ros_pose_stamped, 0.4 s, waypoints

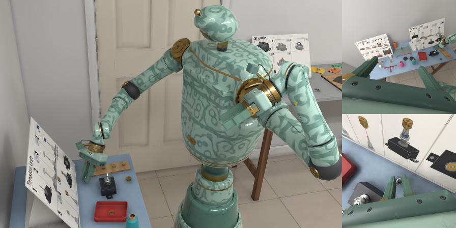R 557 -150 29, 47 21 -86, 42 -91 0, 17. L 322 393 539, 77 -26 -58, -53 -77 -36, 110. Base. Camera 923 1074 1075, -46 -73 -50, -86 50 5
right_pose: {position: {x: 0.5571, y: -0.1496, z: 0.0292}, orientation: {x: -0.942, y: -0.206, z: -0.260, w: 0.056}}
right_gripper: {position: 0.0171}
left_pose: {position: {x: 0.3216, y: 0.3926, z: 0.5394}, orientation: {x: -0.821, y: 0.341, z: -0.457, w: 0.032}}
left_gripper: {position: 0.1100}
base: {forward: 0.0000, left: 0.0000, turn_left: 0.000}

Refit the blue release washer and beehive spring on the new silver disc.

right_pose: {position: {x: 0.5221, y: -0.1225, z: 0.1081}, orientation: {x: -0.947, y: -0.182, z: -0.260, w: 0.051}}
right_gripper: {position: 0.0140}
left_pose: {position: {x: 0.3213, y: 0.3927, z: 0.5395}, orientation: {x: -0.821, y: 0.341, z: -0.457, w: 0.032}}
